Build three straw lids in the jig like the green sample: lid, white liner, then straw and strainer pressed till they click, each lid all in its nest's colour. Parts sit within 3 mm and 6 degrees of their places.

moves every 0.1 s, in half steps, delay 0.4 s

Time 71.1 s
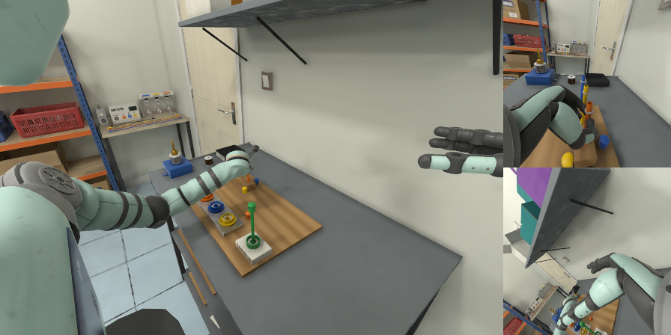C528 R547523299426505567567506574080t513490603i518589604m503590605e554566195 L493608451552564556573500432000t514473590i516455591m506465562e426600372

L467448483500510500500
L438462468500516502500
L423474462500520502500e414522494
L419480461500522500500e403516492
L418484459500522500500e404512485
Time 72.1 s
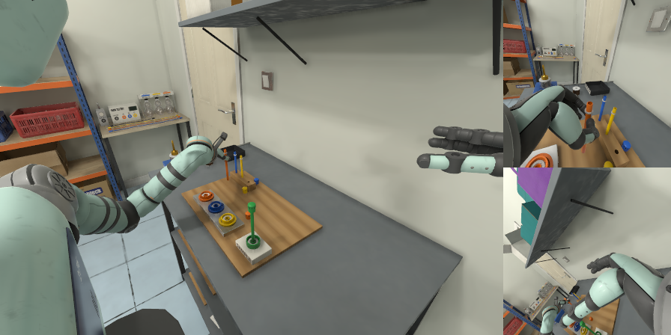C528 R546523299426505567567506574080t513490603i518589604m503590605e554566195 L471591439563564544557500418000t514473590i516455591m506465562e404603371

L463496482500510500500
L478496487498506500500
L489496492
L495498497500502500500
hold
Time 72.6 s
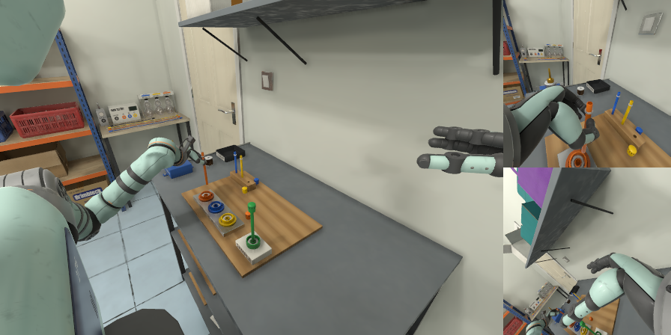C528 R546523299426505567567506574080t513490603i518589604m503590605e554566195 L453590430569565533543501410000t514473590i516455591m506465562e380602363

hold
L500526500
L500552500502498500500
L500548500
L498530498
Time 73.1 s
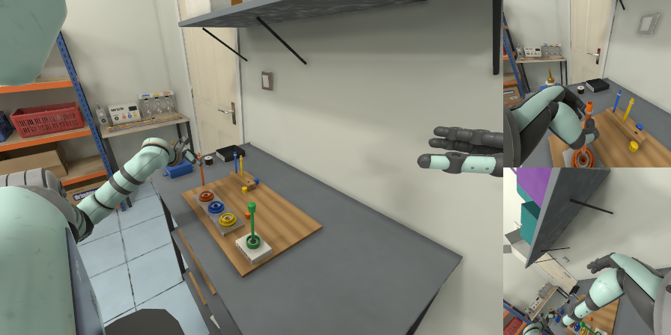C528 R547523299426505567567506574080t513490603i518589604m503590605e554566195 L452590429569565531541500409000t514473590i516455591m506465562e376601361

L498520498
L498516498e495500495
L500512498
L500508498
hold
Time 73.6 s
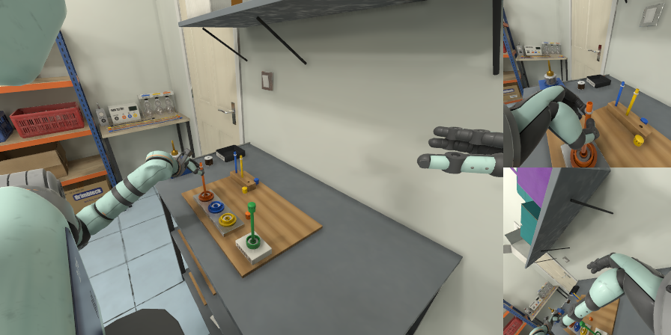C528 R547523299426505567567506574080t513490603i518589604m503590605e554566195 L452600429569565532541501409000t514473590i516455591m506465562e375605356

hold
hold
hold
hold
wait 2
L500496498i500501500
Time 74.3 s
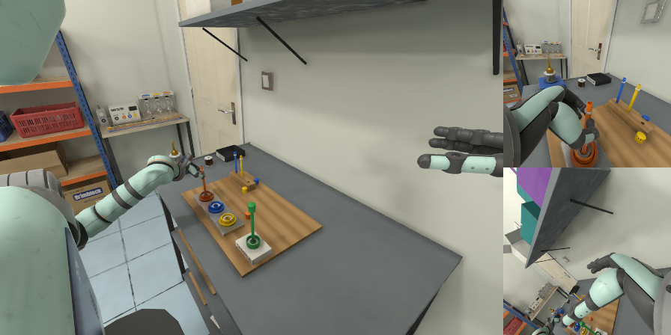C528 R547523299426505567567506574080t513490603i518589604m503590605e554566195 L452603429569565532541501409000t514473590i516455591m506465562e375606355

L500494498t501500500i500501500
Lt500501500i500499500
Lt500502500i500498500
L498496498t500503500i500497500
Lt500503500i500497500
L498494498t499508500i498489499m500499500
L500492498t499507501i498488500
L500482500t499504501
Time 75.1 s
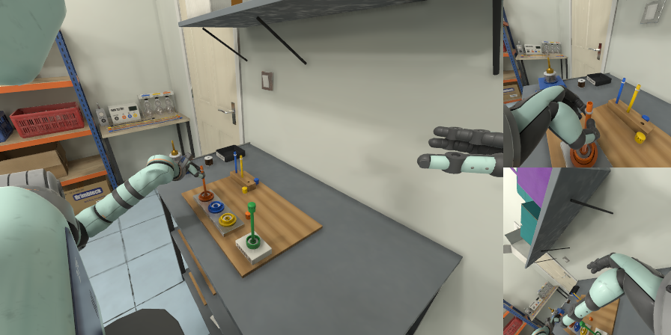C528 R547523299426505567567506574080t513490603i518589604m503590605e554566195 L452603429569565532542501409002t515474590i516454592m506465562e375605355

L498472498t500500501m500499500
L499458496t500499500
L501450492
L506464477
L509484466498500498500e504502501
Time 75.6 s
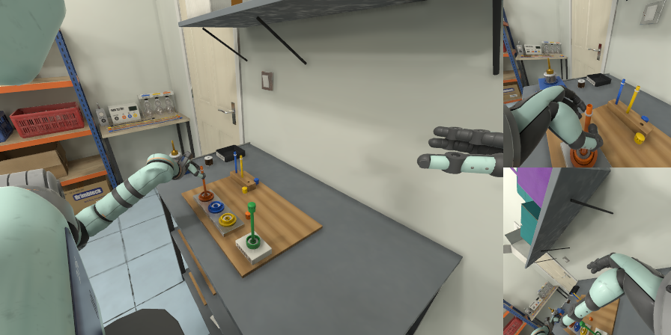C528 R547523299426505567567506574080t513490603i518589604m503590605e554566195 L452601429569565532541501409017t514482591i514442592m506464562e375605356

L506494477
L503496491
hold
L498498498
hold
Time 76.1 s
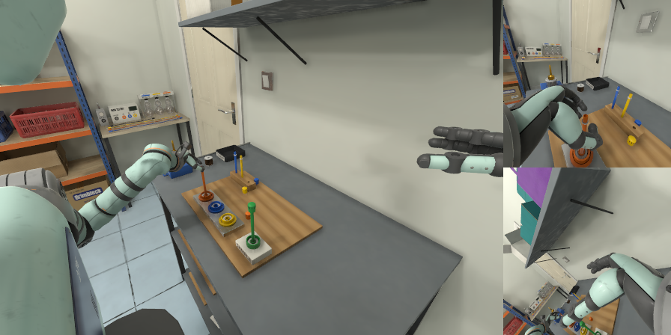C528 R547523299426505567567506574080t513490603i518589604m503590605e554566195 L453593425569564532542500409017t514481591i514440592m506464562e377604359

L500502498
L502508498
L500512500
L498512502
L498514502
L501518504i499498501
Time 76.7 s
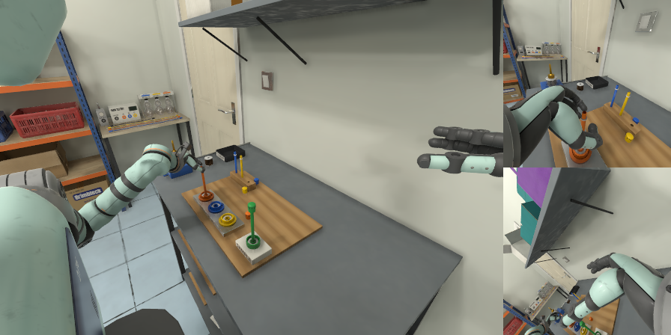C528 R547523299426505567567506574080t513490603i518589604m503590605e554566195 L454593424570565532541500409017t514481591i514440592m506464562e377604359

L501520506
L501522506i497496503
Li497495504
Li497494505
Li496494505
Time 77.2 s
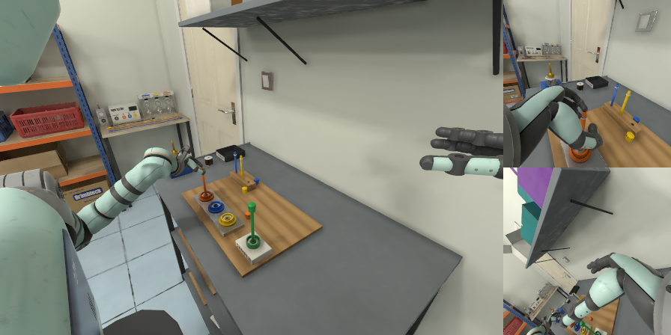C528 R547523298426505567567506574080t513490603i518589604m503590605e554566195 L454595424570564532541501409015t514481591i516443589m506464562e377605357

Li496494506
hold
Li495494506
L501512504t500501500i495492505
L500496500i494492505
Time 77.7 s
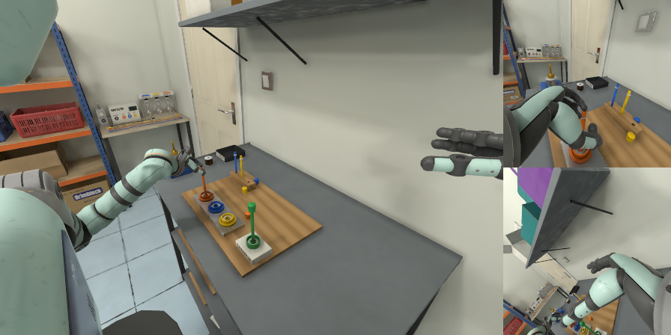C528 R547523298426505567567506574080t513490603i518589604m503590605e554566195 L454595424569564533542502409016t514481591i516442589m506464562e377605357

L500482500i494492504
L500472502
L505472517498506500500i497498500
L516478550500518500500i500504497e501464540
L523492579500526502500i501506497
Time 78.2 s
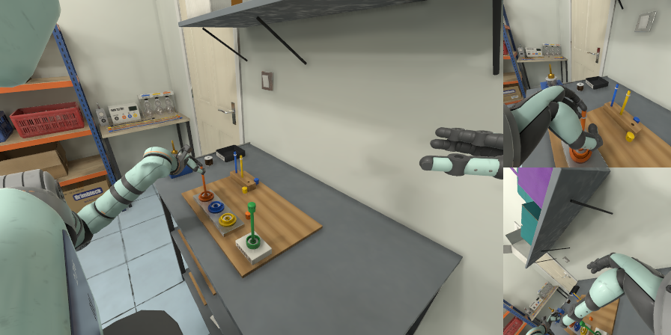C528 R547523299426505567567506574080t513490603i518589604m503590605e554566195 L454593424569565532541501409019t514482591i513437594m506464562e377605358

L527506591498528502500i501505497
L527518593498528502500
L527524593500528502500
L527524591503528504500
L527524589503528504500
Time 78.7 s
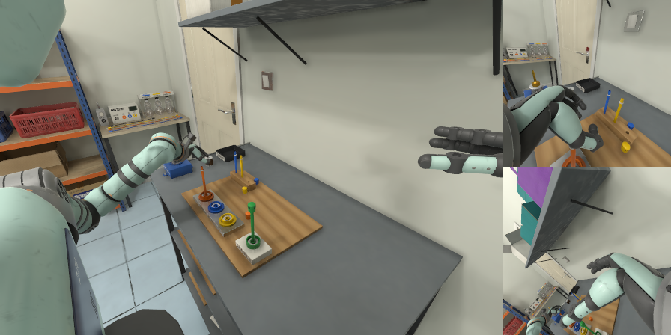C528 R546523299426505567567506574080t513490603i518589604m503590605e554566195 L459590436572566521528500404019t514483591i513438593m506464562e379598366

L526522583500526502500
L522516569502520502500
L517510552502516502500
L510504535502510502500
L505498519502506502500
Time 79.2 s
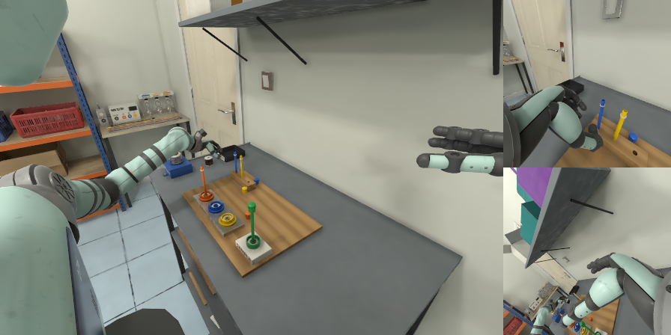C528 R546523299426505567567506574080t513490603i518589604m503590605e554566195 L467597461573568500501499400018t514482591i514439592m506464562e389588379

L503496506
hold
hold
hold
L520514497t501497500i501505500
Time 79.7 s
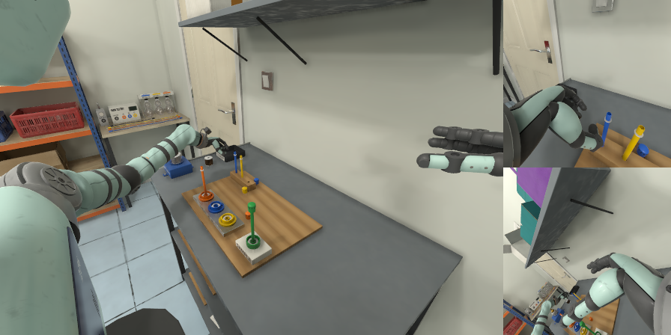C528 R547523300426505567567506574080t513490603i518589604m503590605e554566195 L470600472572569492489500401018t514482591i514439592m506464562e403581386

L538532496498498500500
L540534495t500497500i500505500
L532524495t500497500i500505500
L517514495t500497500i500505500
L507506495t500497500i500505500
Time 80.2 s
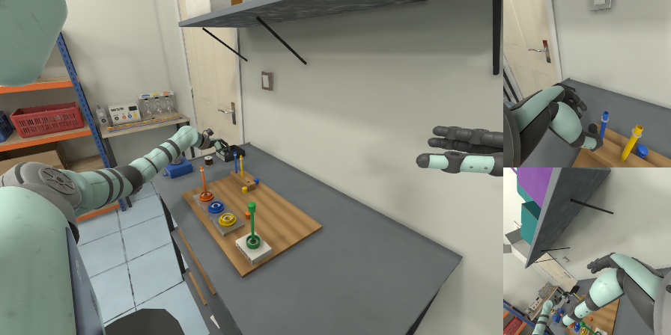C528 R546523299426505567567506574080t513490603i518589604m503590605e554566195 L473602472572569493490500401016t514481591i514441592m506464562e405582386

L501502496t500497500i500505500
L500498498t500497500i500505500
L500496498t500497500i500505500
Lt500497500i501505500
Lt500497500i501505500
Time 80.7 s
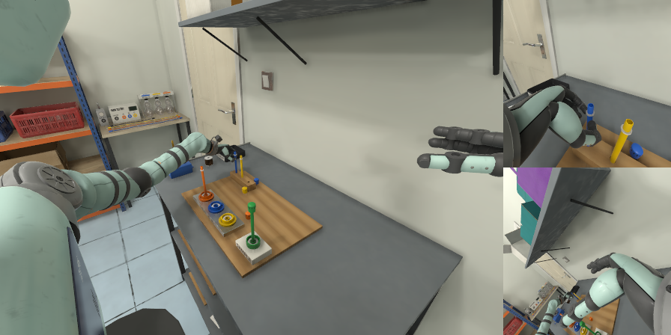C528 R546523299426505567567506574080t513490603i518589604m503590605e554566195 L479608471572569493491499400008t514477591i515449592m506464562e411583386

Lt500498500i500502500
Lt500498498i500502498
Lm500500498
Lm500501500
Lm500501500
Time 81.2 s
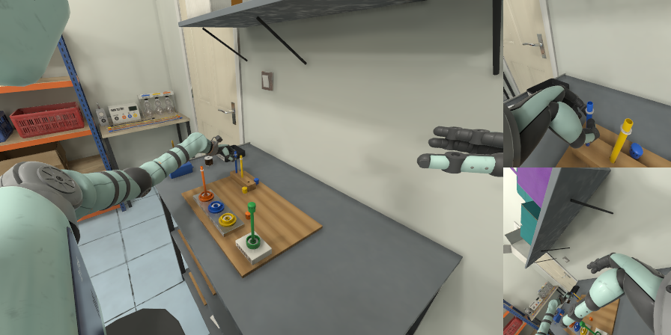C528 R547523299426505567567506574080t513490603i518589604m503590605e554566195 L479608471572569493491499400001t514473591i516455593m506464562e411583386

Lm500501500
Lm500501500
hold
Lm500501500
hold
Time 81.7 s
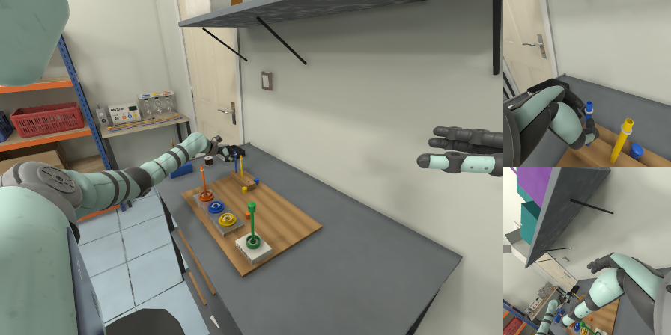C528 R547523299426505567567506574080t513490603i518589604m503590605e554566195 L479608471572569493491499400001t514473590i516455591m506465561e411583386

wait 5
L499496496
hold
hold
L500482498
L500466498
L497448496
L496438490
L487446460
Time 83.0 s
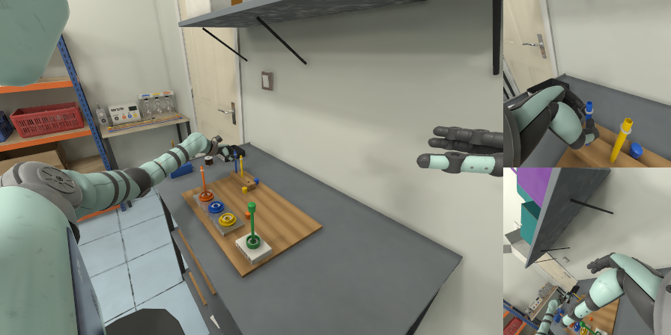C528 R547523299426505567567506574080t513490603i518589604m503590605e554566195 L479608471572569493491499400000t514473590i516455591m506466561e411583385

L479464424
L475476407502502500500
L474480403
L476484403e434522468
L476486405
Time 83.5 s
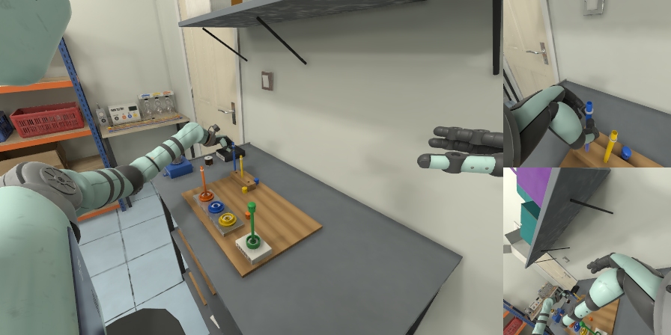C528 R547523300426505567567506574080t513490603i518589604m503590605e554566195 L478595465572570493491500400000t514473590i516455591m506466561e405582386

L476490405
L476490403
L474490403
L475492407
L478494418
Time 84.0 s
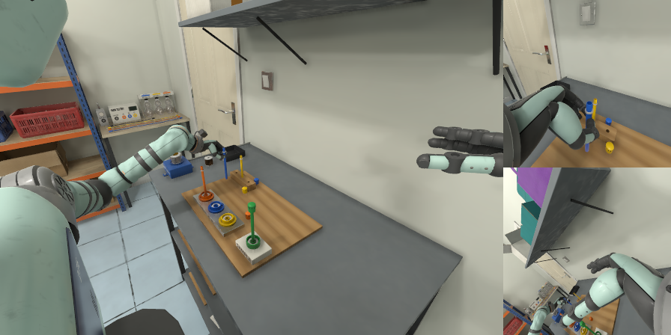C528 R547523299426505567567506574080t513490603i518589604m503590605e554566195 L471591440572570494491501400000t514473590i516455591m506466561e384588377

L483496434
L489498455
L493498471
L495498485
hold
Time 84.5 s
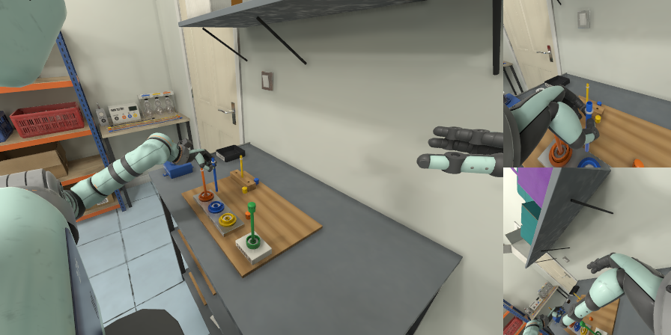C528 R546523299426505567567506574080t513490603i518589604m503590605e554566195 L465590416572570494490501400000t514473590i516455591m506466561e370590368

hold
hold
hold
L500524500
L500550502502500500500e509540470
L500546500
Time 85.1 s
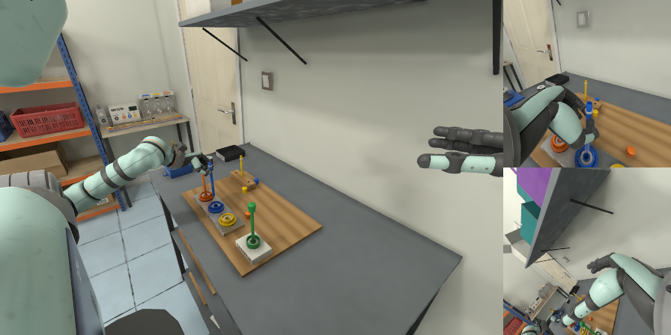C528 R547523299426505567567506574080t513490603i518589604m503590605e554566195 L464590411571570493490500401000t514473590i516455591m506466561e367591365

L498530498
L498522498
L498516498
L500512498
L500508498
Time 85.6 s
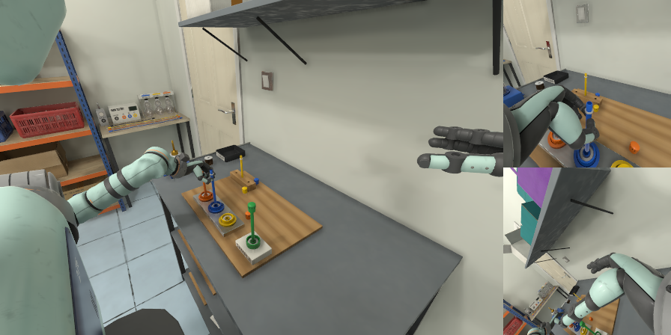C528 R547523299426505567567506574080t513490603i518589604m503590605e554566195 L464599411572570493490501401000t514473590i516455591m506466561e368596360

hold
hold
hold
Lt500499500i500501500
L498496500t500499500i500501500
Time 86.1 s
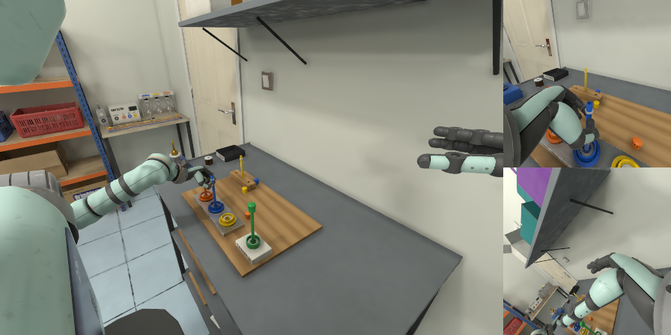C528 R547523299426505567567506574080t513490603i518589604m503590605e554566195 L464603411572570493490501401000t514473590i516455591m506466561e368599358

L498494500t500501500i500499500
Lt500502500i500498500
Lt500503500i500497500
Lt500503500i500497500
L500494498t499508500i498489499m500499500
L500492498t499507501i498488500m500498501
L498482498t500503500
L497472496
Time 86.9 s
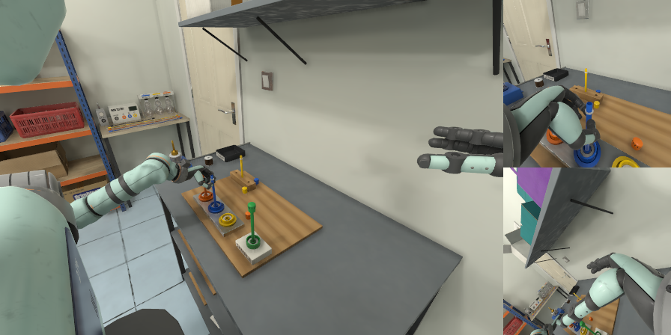C528 R547523299426505567567506574080t513490603i518589604m503590605e554566195 L464603411572570493490501401003t514475590i516453592m506466561e368599358

L499458494
L498450490
L496464476
L496482464498500500500
L496494474
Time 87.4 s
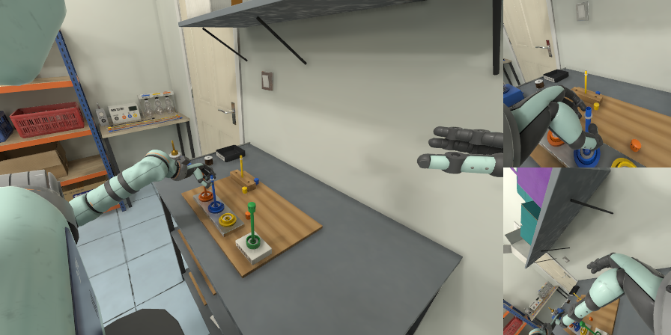C528 R547523299426505567567506574080t513490603i518589604m503590605e554566195 L464600411572570493490501401017t514482590i514441592m506464562e368597360

hold
hold
hold
hold
L498500498500500498500
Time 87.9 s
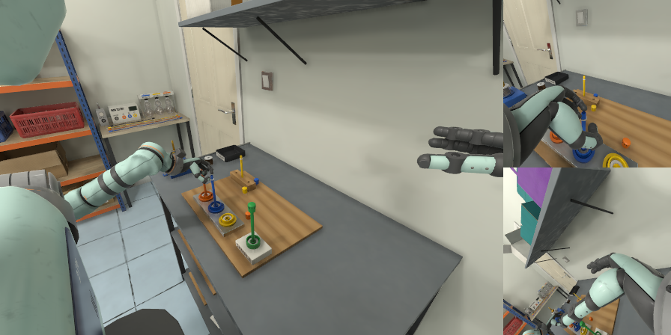C528 R547523299426505567567506574080t513490603i518589604m503590605e554566195 L464593405571570493490500400016t514481590i514440592m506464562e366594361

L496504499
L498508498
L500512500
L500514502
L500516502
L500518502
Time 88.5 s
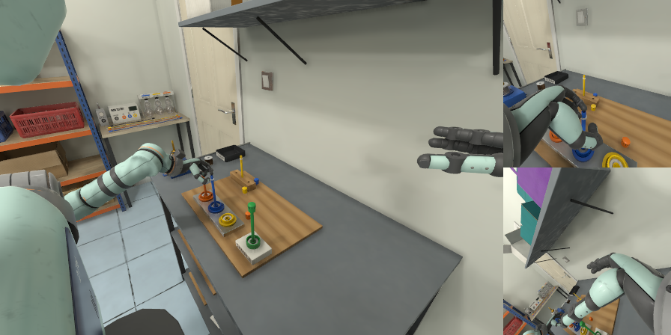C528 R547523299426505567567506574080t513490603i518589604m503590605e554566195 L464593405572569493490500400016t514481590i514440592m506464562e366594361

L501518504
L501518504i498496503
Li497496504
Li497495505
Li496495505
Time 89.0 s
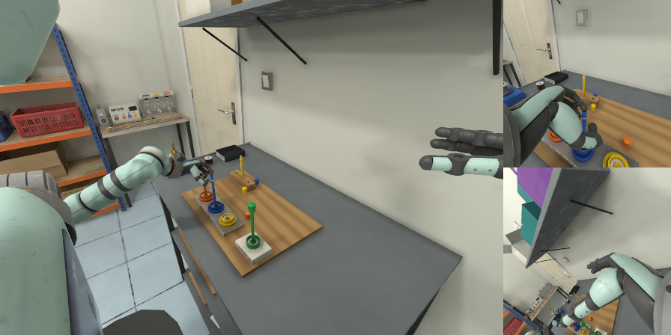C528 R547523299426505567567506574080t513490603i518589604m503590605e554566195 L464595406572569494490501401015t514481590i515442589m506464562e367596359

L500514502t499503500i495491505
L498500500t498509501i494484504
L498484498i493482504
L498474498i494483502
L504468497t500503500i495490500
L537466490499496504500i500503498
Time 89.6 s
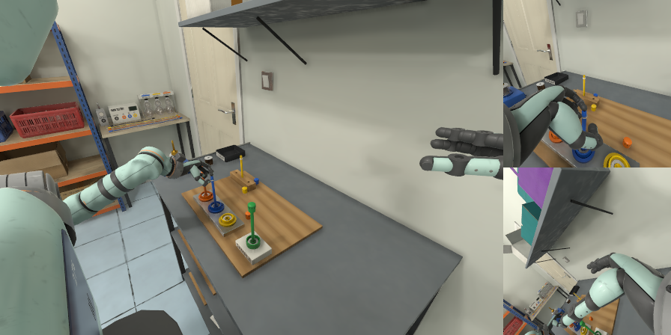C528 R547523298426505567567506574080t513490603i518589604m503590605e554566195 L464595406572569494490502401018t514483590i515440590m506464562e367596359

L570474482500490510500i501508498
L578508483500486514500i501509498
L571546486500486514500i501505499
L555570489500486512500
L539582490500486512500
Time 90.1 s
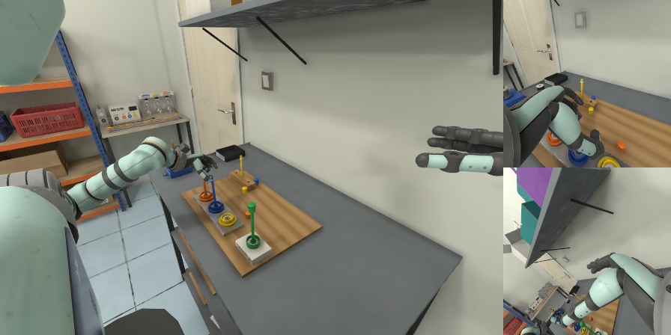C528 R546522299426505567567506574080t513490603i518589604m503590605e554566195 L469588404570571494492499400034t512490591i512424593m506464562e369591366

L527588490500486512500
L519588493500486512500
L515576493500488510500
L510560496499490508500
L504542497499494506500
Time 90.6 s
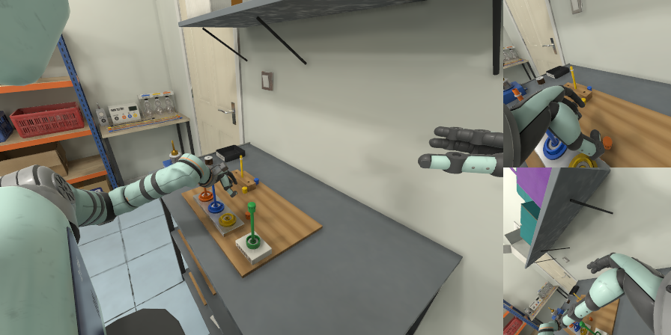C528 R547523299426505567567506574080t513490603i518589604m503590605e554566195 L485605402561580504506499400031t513491591i513431591m506464562e389596373

L502526498499496504500
L500512498
hold
hold
hold
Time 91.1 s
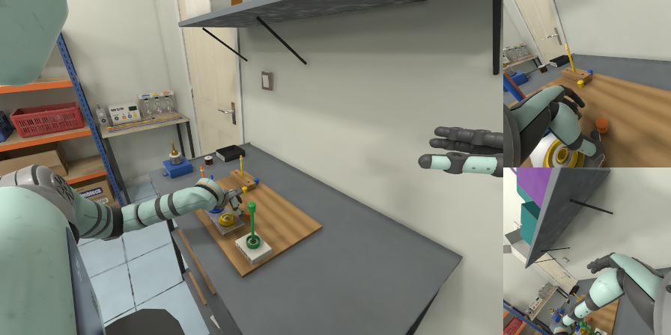C528 R547523299426505567567506574080t513490603i518589604m503590605e554566195 L488623401553584508515500401031t513491591i513431591m506464562e396605367

hold
hold
L498498502
hold
L498496500
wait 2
L511520502t500498500i500503500e511500504
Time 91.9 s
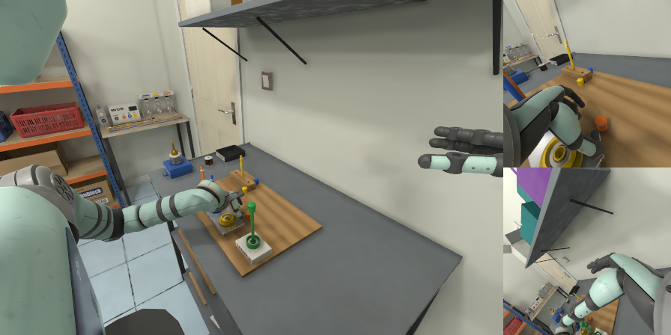C528 R547523299426505567567506574080t513490603i518589604m503590605e554566195 L488624401553585508516500401031t513491591i513431591m506464562e397606367

L523542504500500502500t501492499i501508500e521504503
L521538503t501489499i501512500e520506499
L514522502t502488500i502512500e514502498
L506510501i501510500
Lt501495500i501505500
L498498498i500503500
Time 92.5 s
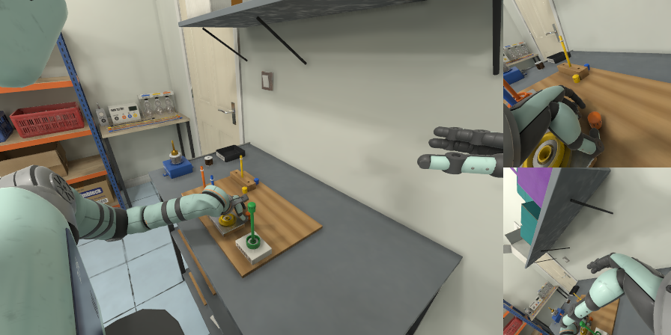C528 R547523299426505567567506574080t513490603i518589604m503590605e554566195 L492630402552585508516500401024t513486591i513436592m506464562e399606367

Lt499503500
Lt499504499i500504498m499500499
Lt500500498i501505497m500500497
Li501505497
Lt501495499i501506499m500500497
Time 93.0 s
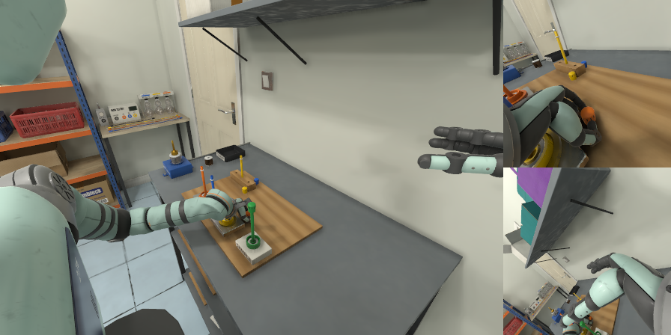C528 R547523299426505567567506574080t513490603i518589604m503590605e554566195 L493632402552585508516500401009t514477591i515446592m506464562e400606367

Lm500500497
Lt500496499i501506499
L498496500t499496498i501507497m500500497
L498484500
L498466500m500500497
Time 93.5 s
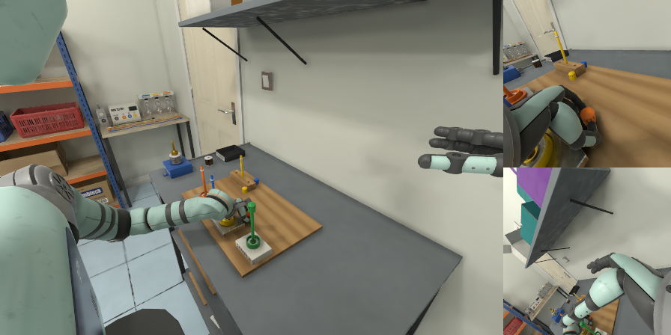C528 R547523299426505567567506574080t513490603i518589604m503590605e554566195 L493632402552585508516500401008t515478590i515450591m506464559e400606367

L490440504500504500500
L479416509500508500500e488474526
L470406515500510500500t500497498m500499499e481464534
L467408520500510500500e477460532
L460412525500510500500e471456531
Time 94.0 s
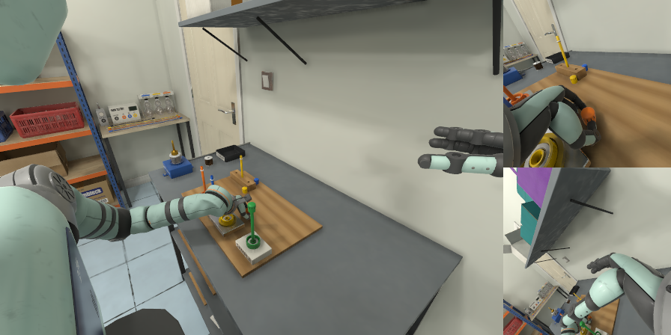C528 R547523299426505567567506574080t513490603i518589604m503590605e554566195 L493628403552585508516500401007t514476591i515449592m506464555e401606367

L452416528500510500500
L444426531500508500500
L437434537500510500500
L430448542500510500500
L424460545500510500500
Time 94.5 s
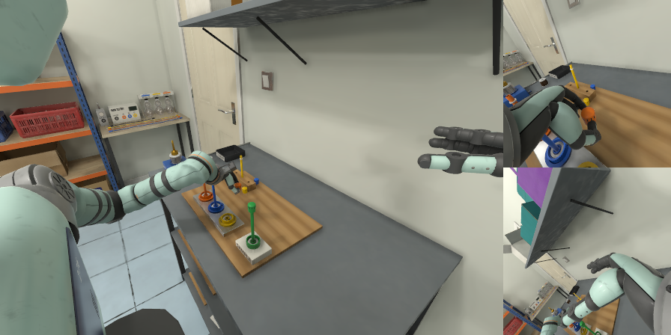C528 R547523299426505567567506574080t513490603i518589604m503590605e554566195 L484603408553585503506500400008t515476591i515449592m506463553e395597375

L419472548500508500500
L419484548502508502500e449492474
L430494540502508502500e463504474
L444498531500506500500
L461500523500504500500
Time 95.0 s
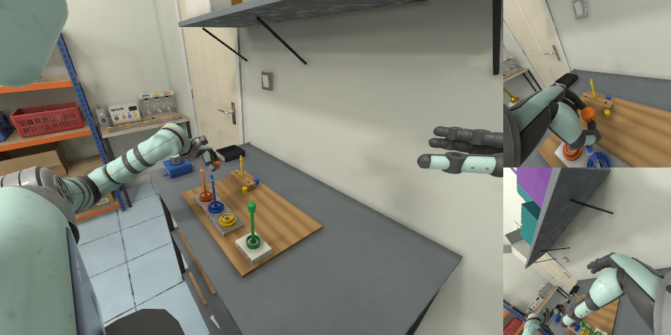C528 R547523299426505567567506574080t513490603i518589604m503590605e554566195 L466589419553585498497500400008t515476591i515449592m506463553e379585377

L474500514
hold
L496496499
hold
hold
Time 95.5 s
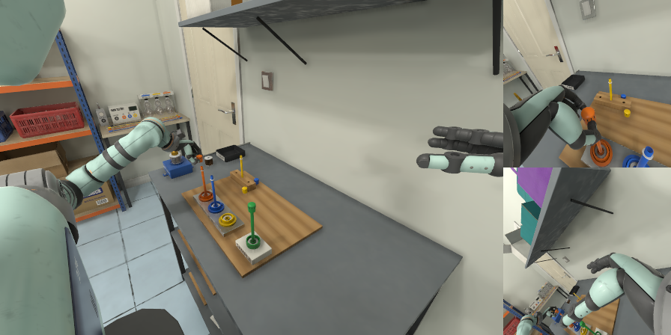C528 R546523299426505567567506574080t513490603i518589604m503590605e554566195 L450588428552585495491500400008t515476591i515449592m506463553e369584371

L500498498
hold
L500498498
L501498496t499498498m500499499
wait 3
L504508497504502499500i502508496
